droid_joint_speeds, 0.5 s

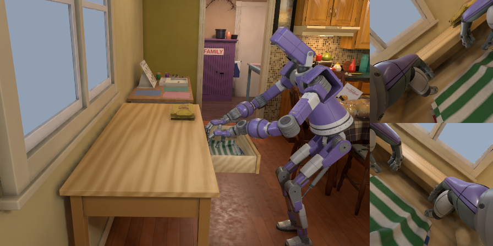R joints 65 32 -58 87 -1 -36 57, 630 -96 748, 40 11 -91, 88 23 41, 27, tips 15 26 125, 21 67 126, 4 68 126, -13 68 122. L joints 74 33 -73 86 -5 -37 71, 631 79 748, 40 -11 -91, -88 24 -41, 27, tips 15 -26 124, 21 -68 125, 4 -68 125, -13 -69 122. Torso joints 389. Base. Camera 860 1867 1450, -2 -95 -30, -100 2 2

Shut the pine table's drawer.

[0.05, 0.16, -0.02, 0.37, 0.15, -0.27, -0.03, 0.72, 0.000, 0.000, 0.000, 0.000, 0.000, 0.000, 0.000, 0.000, 0.000, 0.000, 0.000, 0.000, 0.06, 0.15, 0.00, 0.38, 0.18, -0.26, -0.10, 0.72, 0.000, 0.000, 0.000, 0.000, 0.000, 0.000, 0.000, 0.000, 0.000, 0.000, 0.000, 0.000, 0.001, 0.000, 0.000, 0.000]
